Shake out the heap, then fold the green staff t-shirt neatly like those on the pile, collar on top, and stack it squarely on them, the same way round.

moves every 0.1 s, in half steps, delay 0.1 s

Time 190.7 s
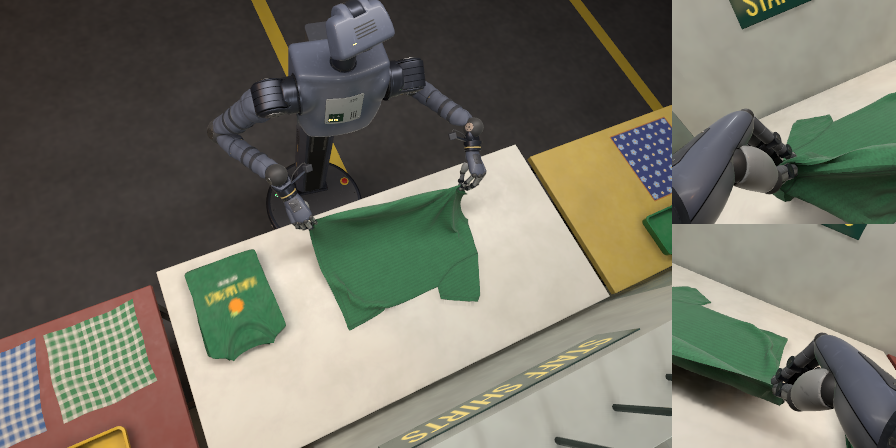C568 R517849384541591491538474411000t515543624i522551626m504550624r488546622l472549609e431834461 L658846427483587454464538585000t516464625i522449626m502451626r487453622l473451609e610831530

hold
hold
hold
hold
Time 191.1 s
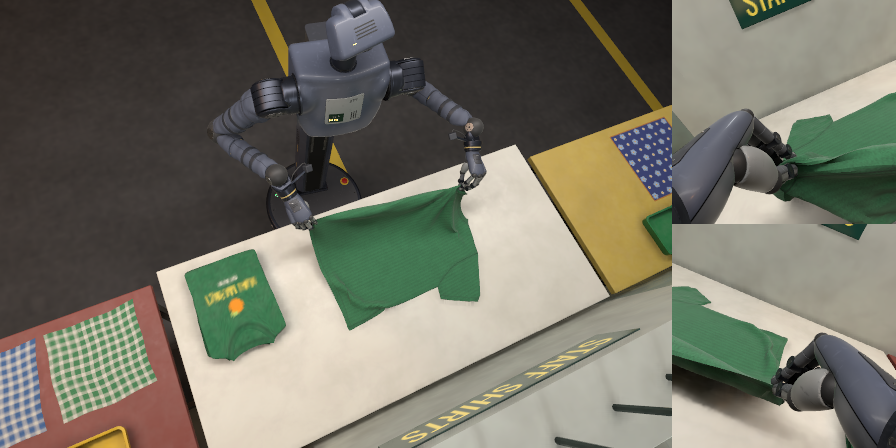C568 R517849384541591491538474411000t515543624i522551626m504550624r488546622l472549609e431834461 L658846427483587454464538585000t516464625i522449626m502451626r487453622l473451609e610831530

hold
hold
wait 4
R507510491504500501500 L505516489505500503500
R513522480511500505500 L509532479511500505500
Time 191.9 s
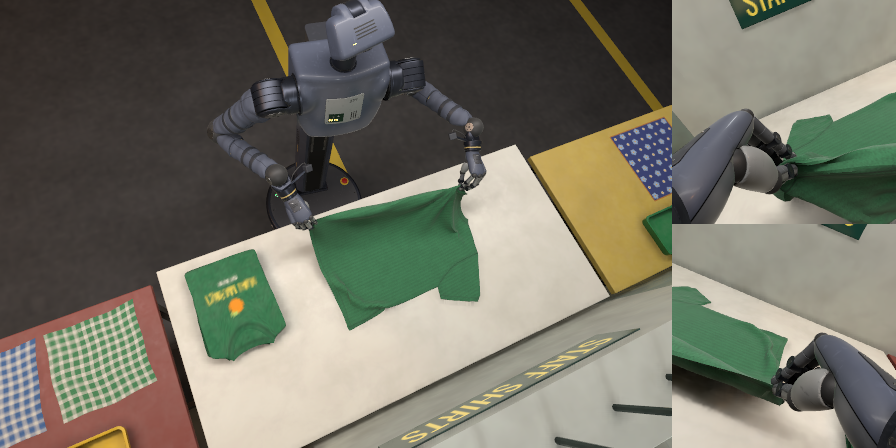C568 R517849384541591492538475411000t515543624i522551626m504550624r488546622l472549609e431835460 L658847427483587454463538585000t516464625i522449626m502451626r487453622l473451609e611832529

R516526473511500507500 L512538472513500504500
R516524473509500507500 L512538470510500503500
R515524478507500505500 L512534470510498501500
R513524478505500505500 L512530472510498499500
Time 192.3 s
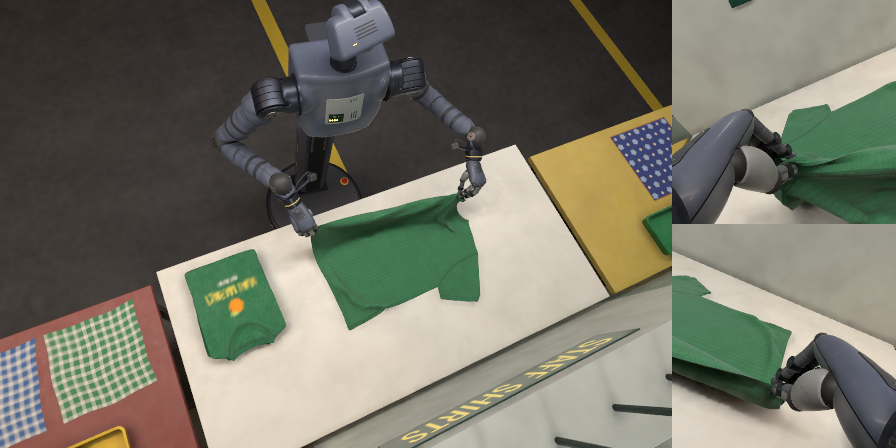C568 R521855379537593499539483410000t515543624i522551626m504550624r488546622l472549609e436839452 L661855421480590462462529588000t516464625i522449626m502451626r487453622l473451609e617833524

R513524478503500508500 L512530470510498499500
R515524476501502508500 L514532468510498499500
R515524476503502508500 L513532466510498499500
R513524478503500508500 L514530468510498499500
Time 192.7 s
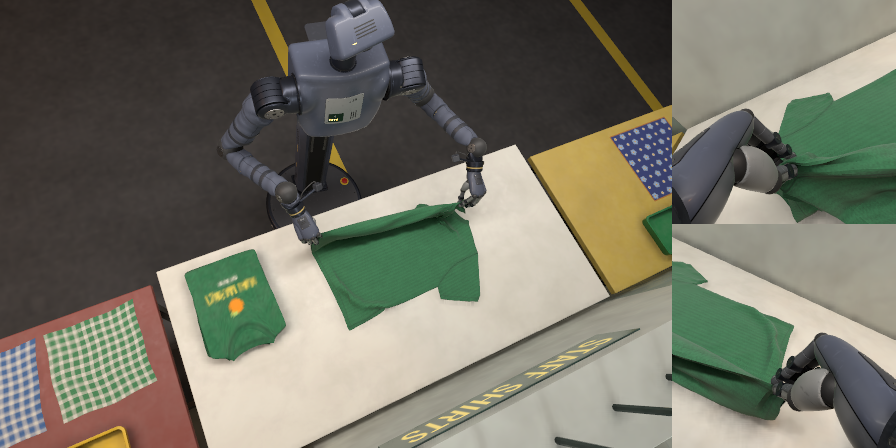C568 R524860374532595501539488409000t515543624i522551626m504550624r488546622l472549609e442842446 L663862414481593468461523589000t515464625i522449626m502451626r487453622l473451609e622834516

R511526480503500508500 L514532470510500499500e515510462
R511526480503502508500 L512532470510500497500
R511526480503500508500 L510534470510498497500
R511528480503500508500 L512536472508498499500
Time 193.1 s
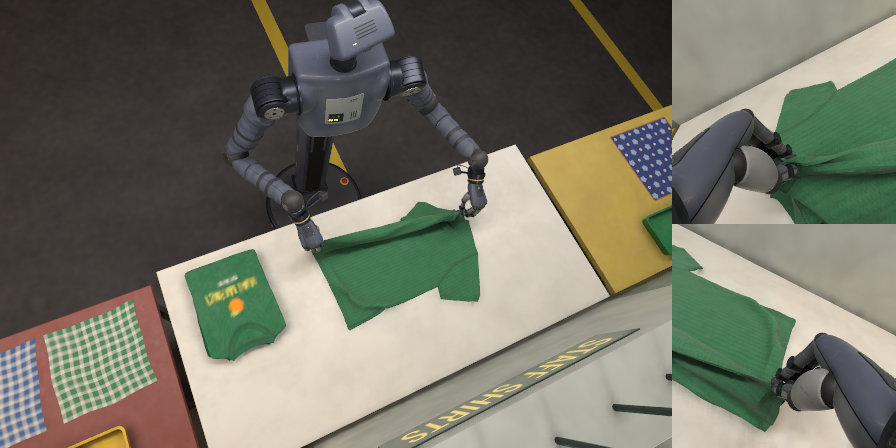C568 R526867369525597504540493409000t515544624i522551626m504550624r488546622l472549609e447843441 L666871407483596477461515591000t515464625i522449626m502451626r487453622l473451609e626836508

R511530480505500507500 L513536474508500499500
R512530482505500505500 L511536474508500499500
R510530482503502506500 L511536474508498499500
R508528485503502506500 L509534479508498499500
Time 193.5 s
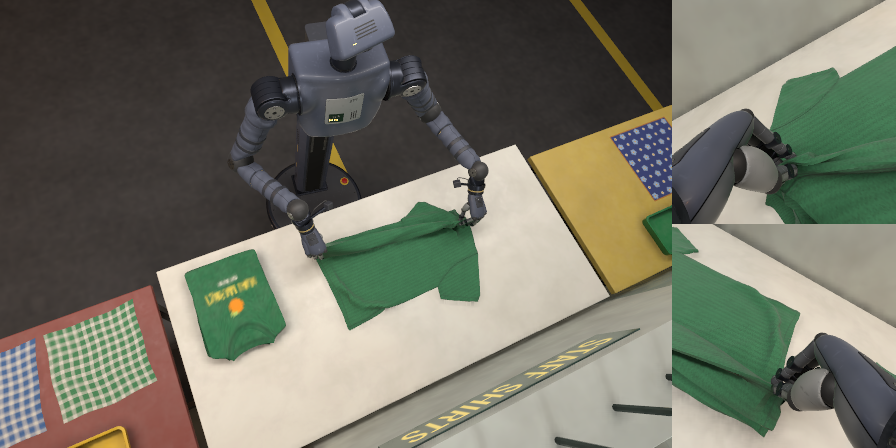C568 R529874364521598507540498408000t515544624i522551626m504550624r488546622l472549609e451844437 L669879401484597482461510591000t515464625i522449626m502451626r487453622l473451609e628837500

R505516491503500504500 L506520487
R501504496 L501506496
hold
hold
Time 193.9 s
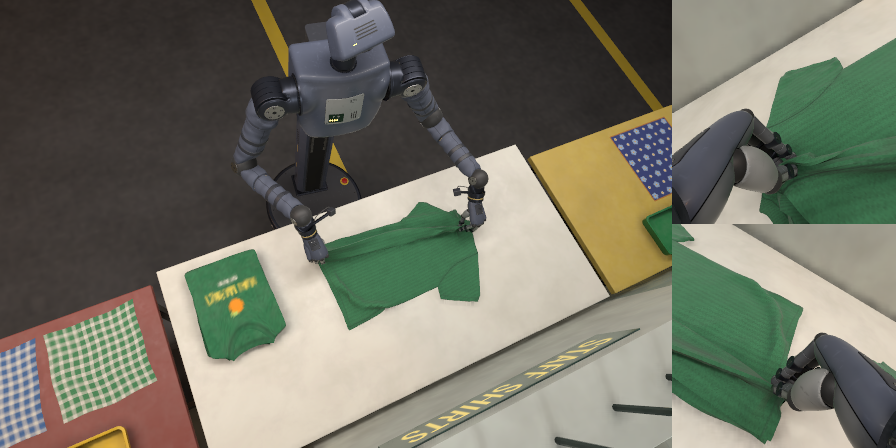C568 R529876363519598508540500408000t515544624i522551626m504550624r488546622l472549609e453845436 L670882399484597484460508591000t515464625i522449626m502451626r487453622l473451609e628837497

hold
hold
L500502500
Lt503470487i497516493m503507496r500496501l499496501
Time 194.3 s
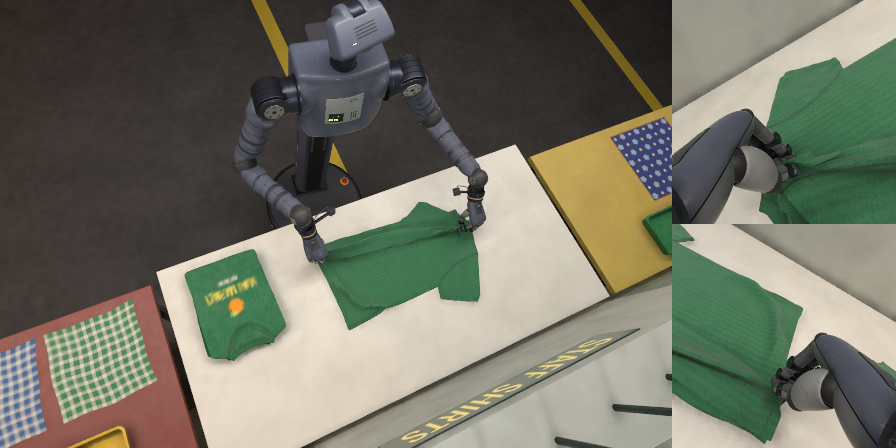C568 R529876363519598508540500408000t515544624i522551626m504550624r488546622l472549609e453845436 L670882399484597484460508591000t515464625i522449626m502451626r487453622l473451609e628837498

Lt501492496i499497499m501492499r500489501l497486501
Lt499513500i499481501m501480500r500475500l499474500
Lt498519500i497478500m501480499r499475500
Lt499523500i498480499m502484499r500482499
